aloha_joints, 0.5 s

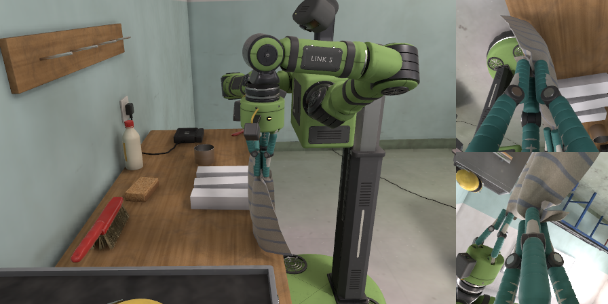R joints 91 -22 -78 88 -115 48 -38, 278 388 199, 3 85 -52, -39 -47 -79, 6. L joints 31 123 -26 94 118 -97 -87, 279 546 214, 0 0 -100, 97 23 0, 7. Torso joints 614. Camera 324 1224 519, 3 -93 -36, -100 -2 -3
[0.543, 2.140, -0.448, 1.642, 2.066, -1.694, -1.517, 0.07, 1.587, -0.389, -1.365, 1.528, -2.009, 0.831, -0.665, 0.06, 0.614]

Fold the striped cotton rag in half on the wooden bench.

[0.211, 1.969, -0.235, 1.569, 1.959, -1.565, -1.435, 0.05, 1.450, -0.335, -1.471, 1.356, -1.908, 0.665, -0.959, 0.00, 0.614]
